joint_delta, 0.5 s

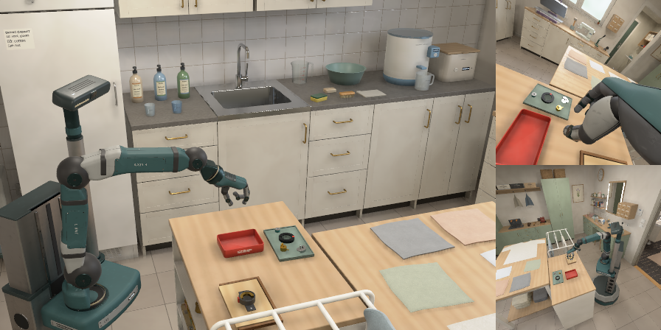R joints -42 -3 100 39 19, 428 365 230, -2 24 -97, 89 45 9, 17, tips 15 24 124, 15 69 125, 6 44 75. Torso joints 476. Base. Camera 1115 -1051 1104, -38 82 -42, 91 42 0

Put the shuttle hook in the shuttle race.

R531550538465513501t500500500i500500500m500500500 B500500500
